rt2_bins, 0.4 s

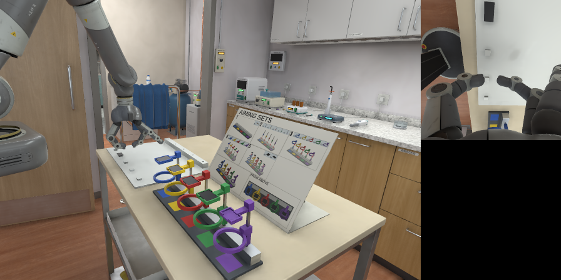R 480 51 90, 3 -1 -100, 96 -26 4, 24, tips 0 -25 158, 30 125 157, 0 22 160, -30 125 157. Base. Camera -36 -833 431, 72 63 -29, 67 -74 5

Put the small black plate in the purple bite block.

0 142 197 108 128 133 127 216 128 128 128 128 128 128 128 128 128 128 128 128 128 128 128
